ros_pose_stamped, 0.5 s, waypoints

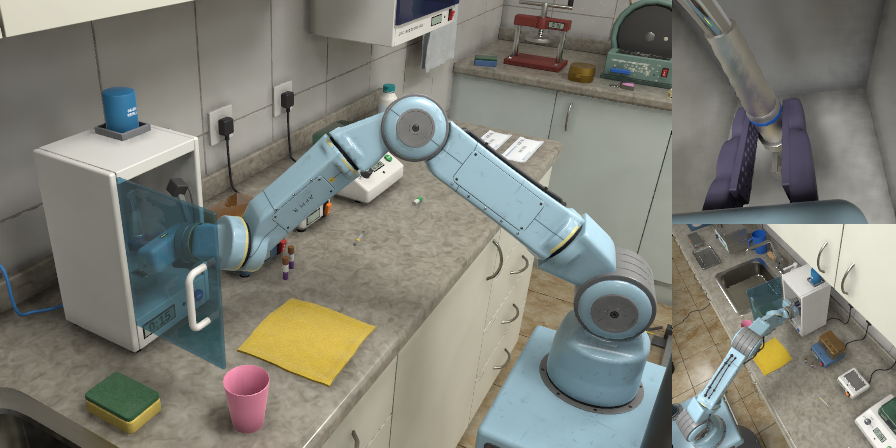R 776 289 156, 97 12 -21, 12 -99 0, 18. Base. Camera -1 979 724, 44 -76 -47, -86 -51 3
pose: {position: {x: 0.7761, y: 0.2890, z: 0.1565}, orientation: {x: -0.777, y: -0.048, z: -0.627, w: 0.040}}
gripper: {position: 0.0177}
base: {forward: 0.0000, left: 0.0000, turn_left: 0.000}

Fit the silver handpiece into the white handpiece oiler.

pose: {position: {x: 0.7777, y: 0.2894, z: 0.1537}, orientation: {x: -0.776, y: -0.055, z: -0.627, w: 0.040}}
gripper: {position: 0.0092}
base: {forward: 0.0000, left: -0.0001, turn_left: 0.000}
